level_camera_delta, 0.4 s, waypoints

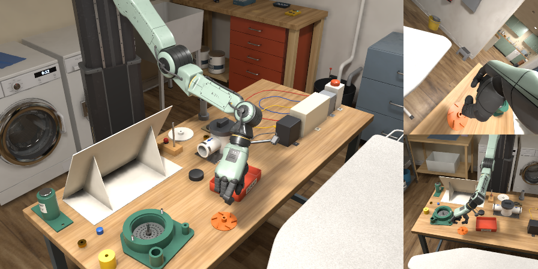R 88 838 975, -2 100 -5, -48 -5 -88, 14, tips 23 33 129, 23 80 131, 8 52 89, -13 48 79. Base. Camera 1819, -1 53 85, 100 1 0

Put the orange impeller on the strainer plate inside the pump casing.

R471589536500481501501t500500500i500499500m500500500r500500500 B500500500
